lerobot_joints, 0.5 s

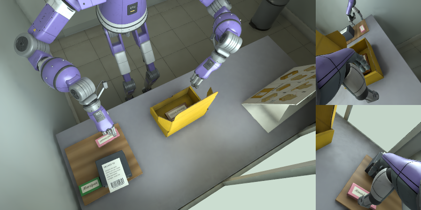R joints 31 63 -21 110 45 -57 28, 479 -334 104, 2 0 -100, 100 7 2, 41, tips 15 8 124, 15 86 125, 7 43 74, -10 40 66. L joints 59 40 -38 99 77 -83 -43, 464 141 129, -1 7 -100, -16 99 7, 62, tips 15 -8 124, 21 -85 125, 4 -86 125, -13 -86 122. Torso joints 478. Base. Camera 806 -300 935, -35 22 -91, 48 88 3
{"right_j1.pos": 31.2, "right_j2.pos": 62.6, "right_j3.pos": -21.0, "right_j4.pos": 109.9, "right_j5.pos": 45.1, "right_j6.pos": -57.2, "right_j7.pos": 28.1, "right_grip.pos": 43, "right_thumb_x.pos": 14.8, "right_thumb_y.pos": 8.2, "right_thumb_z.pos": 124.5, "right_index_x.pos": 15.0, "right_index_y.pos": 85.6, "right_index_z.pos": 125.5, "right_middle_x.pos": 6.5, "right_middle_y.pos": 43.5, "right_middle_z.pos": 73.7, "right_ring_x.pos": -10.1, "right_ring_y.pos": 39.9, "right_ring_z.pos": 65.7, "left_j1.pos": 58.9, "left_j2.pos": 39.7, "left_j3.pos": -37.7, "left_j4.pos": 98.9, "left_j5.pos": 77.2, "left_j6.pos": -82.5, "left_j7.pos": -43.2, "left_grip.pos": 65, "left_thumb_x.pos": 14.8, "left_thumb_y.pos": -8.1, "left_thumb_z.pos": 124.4, "left_index_x.pos": 20.7, "left_index_y.pos": -84.9, "left_index_z.pos": 125.2, "left_middle_x.pos": 4.2, "left_middle_y.pos": -85.6, "left_middle_z.pos": 124.7, "left_ring_x.pos": -12.5, "left_ring_y.pos": -86.0, "left_ring_z.pos": 121.5, "t1.pos": 477.8, "forward.pos": 0.0, "left.pos": 0.0, "turn_left.pos": 0.0}

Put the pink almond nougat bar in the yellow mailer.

{"right_j1.pos": 29.4, "right_j2.pos": 65.8, "right_j3.pos": -19.8, "right_j4.pos": 105.3, "right_j5.pos": 50.9, "right_j6.pos": -52.9, "right_j7.pos": 23.0, "right_grip.pos": 43, "right_thumb_x.pos": 14.8, "right_thumb_y.pos": 8.1, "right_thumb_z.pos": 124.4, "right_index_x.pos": 15.0, "right_index_y.pos": 85.8, "right_index_z.pos": 125.5, "right_middle_x.pos": 6.5, "right_middle_y.pos": 43.3, "right_middle_z.pos": 73.0, "right_ring_x.pos": -10.2, "right_ring_y.pos": 40.0, "right_ring_z.pos": 65.6, "left_j1.pos": 59.0, "left_j2.pos": 39.7, "left_j3.pos": -37.7, "left_j4.pos": 98.9, "left_j5.pos": 77.1, "left_j6.pos": -82.6, "left_j7.pos": -43.1, "left_grip.pos": 65, "left_thumb_x.pos": 15.5, "left_thumb_y.pos": -7.8, "left_thumb_z.pos": 124.3, "left_index_x.pos": 20.8, "left_index_y.pos": -84.4, "left_index_z.pos": 125.2, "left_middle_x.pos": 4.2, "left_middle_y.pos": -85.8, "left_middle_z.pos": 124.8, "left_ring_x.pos": -12.5, "left_ring_y.pos": -85.3, "left_ring_z.pos": 121.4, "t1.pos": 477.8, "forward.pos": 0.0, "left.pos": 0.0, "turn_left.pos": 0.0}
